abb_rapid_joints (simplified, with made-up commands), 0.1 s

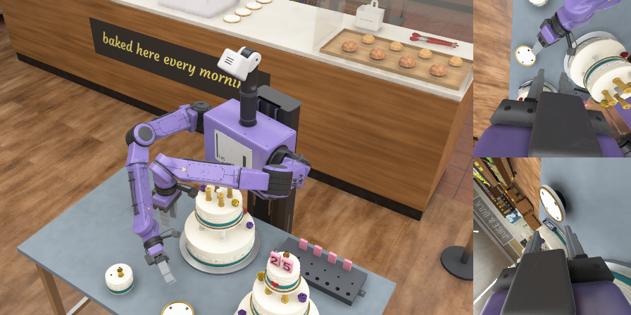R joints 101 6 44 78 65 -22 -21, 569 132 815, 22 86 -46, -40 -35 -85, 48. L joints 125 26 72 83 -21 -114 20, 521 98 1056, 0 0 -100, -94 -33 0, 32. Torso joints 664. Base. Camera 1190 1043 2202, -57 -55 -62, -70 72 1
T_ROB_R: MoveAbsJ [101.1,6.5,44.1,78.2,64.9,-22.1,-21.1], v10, fine, tool0;
T_ROB_R: g_MoveTo 47.6;
T_ROB_L: MoveAbsJ [125.3,26.0,72.3,82.6,-21.1,-114.1,19.5], v10, fine, tool0;
T_ROB_L: g_MoveTo 31.6;
Set_torso [663.7];
Set_base [0.0,0.0,0.0];

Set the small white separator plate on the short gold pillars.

T_ROB_R: MoveAbsJ [99.4,7.3,45.6,78.0,65.1,-21.4,-24.1], v80, fine, tool0;
Set_base [0.1,0.0,0.0];
